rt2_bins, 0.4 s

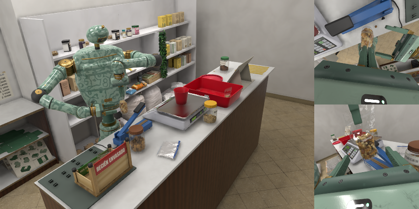R 388 -9 206, 10 99 -4, 99 -10 1, 100. L 388 55 289, 0 0 -100, -9 -100 0, 2. Base. Camera 1873 -268 942, -84 32 -44, 38 92 -5

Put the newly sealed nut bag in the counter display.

0 128 128 128 128 128 128 22 128 128 128 128 128 128 255 133 119 128
